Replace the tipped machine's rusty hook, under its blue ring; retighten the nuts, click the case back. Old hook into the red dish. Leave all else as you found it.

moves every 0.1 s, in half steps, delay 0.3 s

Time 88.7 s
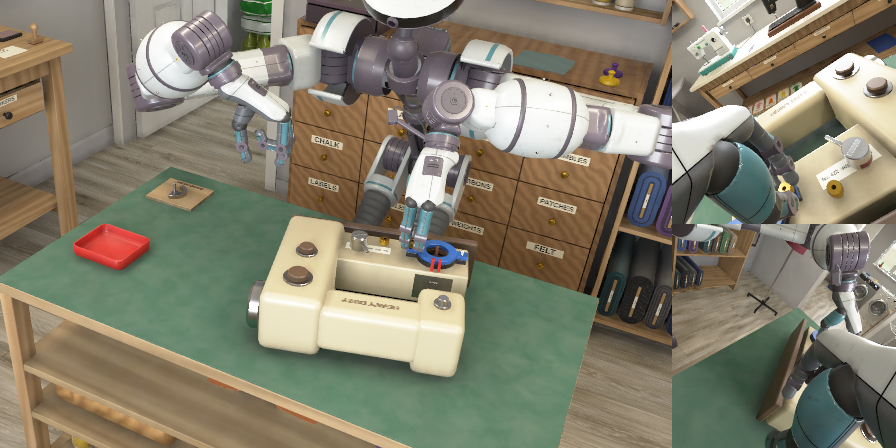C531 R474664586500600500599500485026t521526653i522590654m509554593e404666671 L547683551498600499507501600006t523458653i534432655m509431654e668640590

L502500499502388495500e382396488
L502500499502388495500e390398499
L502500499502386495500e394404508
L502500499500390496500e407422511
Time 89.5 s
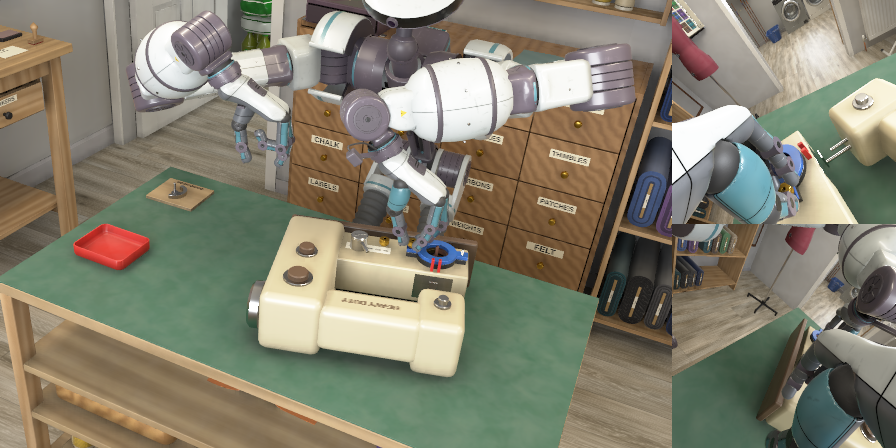C531 R474664586500600500599500485026t521526653i522590654m509554593e404666671 L547683550502600499401502510007t522459653i534433655m509431654e626611583

hold
hold
Lt502484495m500506497
Lt502486497i498506498
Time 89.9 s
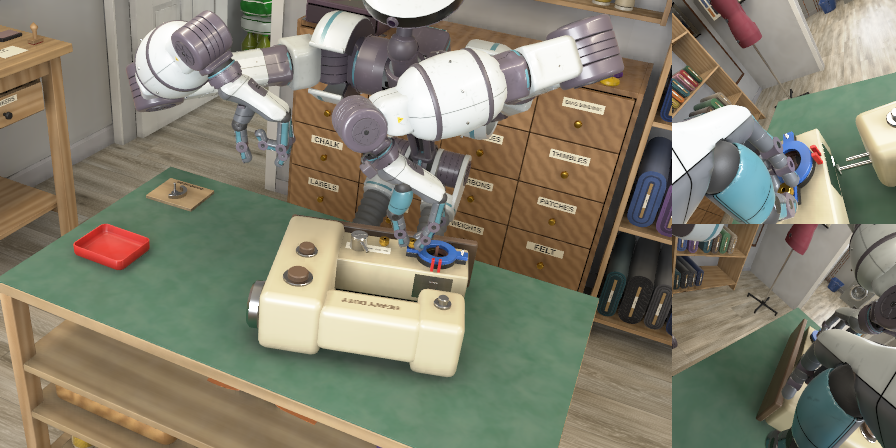C531 R474664586500600500599500485026t521526653i522590654m509554593e405666671 L547683550502600500401502485007t520459653i534434654m509430654e618601587

Lt501494499i499502499m500502499
L502498499t499500500i501500500m499500500
Lt500500499i500499500m500499500
Lt500500499i500499500m500499500
Lt500500499i500498500m500499500
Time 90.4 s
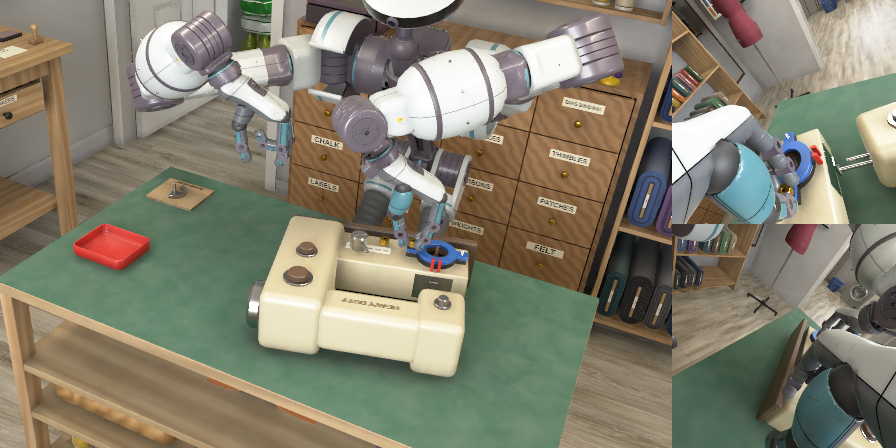C531 R474664586500600500599500485026t521526653i522590654m509554593e404666671 L547683550502600500401502485008t520460653i534434654m509430654e618601587

Lt500501500i500498500m500498500
L500498500500516500500t501504500i500493500m500492500
L500498500500538500500t501507500i500488500m500490500
L499498503501568502500t501505500i500489500e530490512
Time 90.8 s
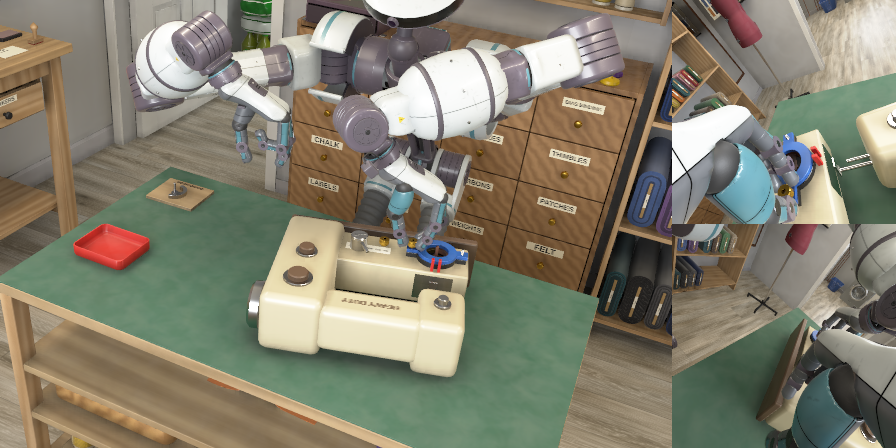C531 R474664586500600500599500485026t521526653i522590654m509554593e404666671 L548682550502600500401502486012t520463653i534432654m509429654e618601587

L499500503501592502500t501502500e559510506
L501498502500608500500t501498500i500497500e585534500
L503500501500612500500t501497500e609562494
L503500501499612503500e622582497
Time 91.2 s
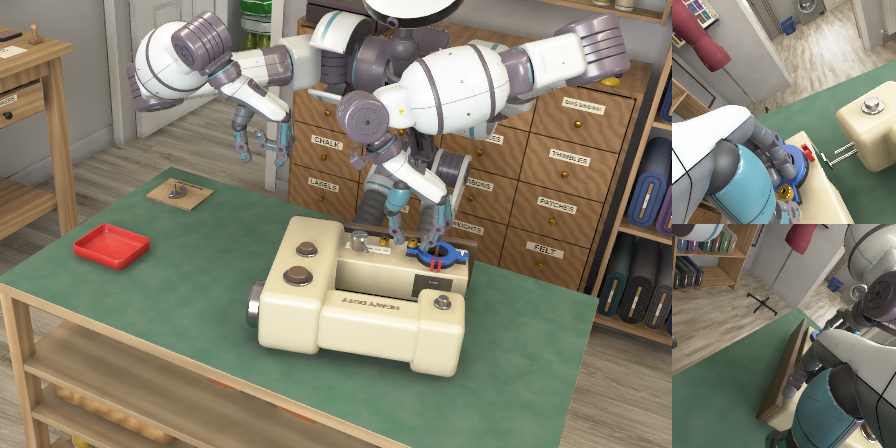C531 R474664586500600500599500485026t521526653i522590654m509554593e404666671 L547682550502600500402502518028t521468653i534421654m509419654e621600588

L501502502500612504500e630604500
L501502502499612503500e633618507
L503500501499612503500
L504502498499610503500
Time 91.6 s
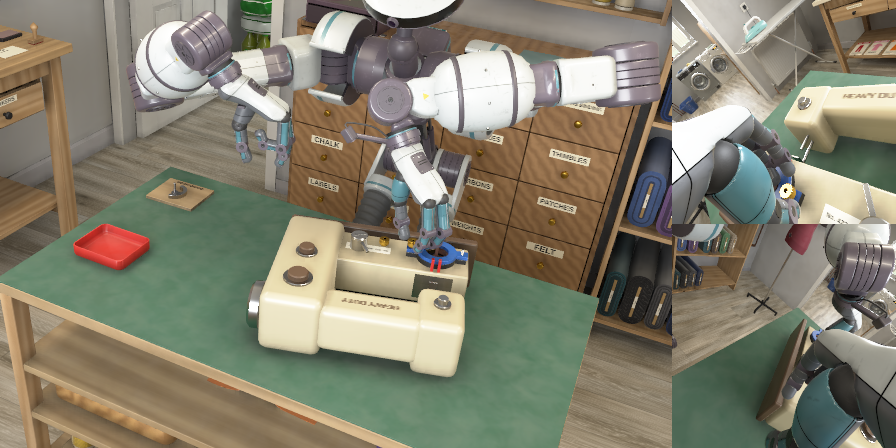C531 R474664586500600500599500485026t521526653i522590654m509554593e404666671 L547682550502600499441502581027t521466653i534419654m509418654e640610587

L502498499500608504500
L503500501502602504500e590556544
L502500499502594504500
L501500497503588505500e551536530
